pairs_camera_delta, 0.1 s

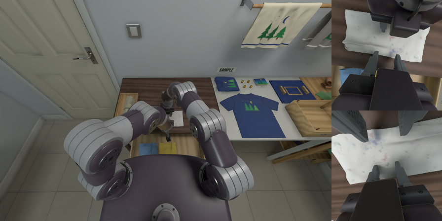R 11 30 980, 0 53 85, -100 1 -1, 44. L 2 91 903, 1 7 100, 100 1 -1, 44. Base. Head 0 57. Camera 1636, 0 -54 -84

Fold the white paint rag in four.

R: position x=+0 y=+0 z=+1 rotation rx=+0.1 ry=+0.0 rz=+0.0 | L: position x=-3 y=+0 z=+0 | base forward=+0 left=+0 turn_left=+0.0
